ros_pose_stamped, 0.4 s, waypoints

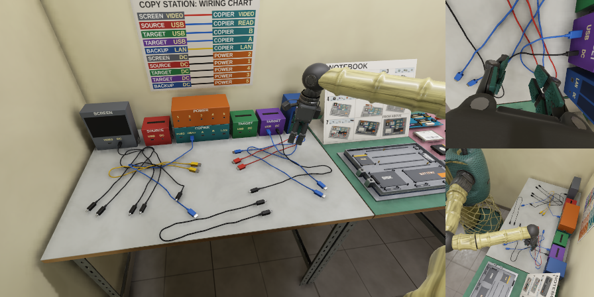R 683 -507 914, 5 5 -100, 83 -56 1, 52. Base. Head -18 40. Camera 131 -28 1413, 73 -24 -64, -31 -95 0
pose: {position: {x: 0.6826, y: -0.5070, z: 0.9138}, orientation: {x: -0.882, y: -0.470, z: -0.033, w: 0.013}}
gripper: {position: 0.0518}
base: {forward: 0.0000, left: 0.0000, turn_left: 0.000}
head: {pan: -0.320, tilt: 0.699}

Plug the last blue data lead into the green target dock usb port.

pose: {position: {x: 0.6242, y: -0.5046, z: 0.9136}, orientation: {x: -0.641, y: -0.766, z: -0.021, w: 0.027}}
base: {forward: 0.0001, left: 0.0000, turn_left: 0.000}
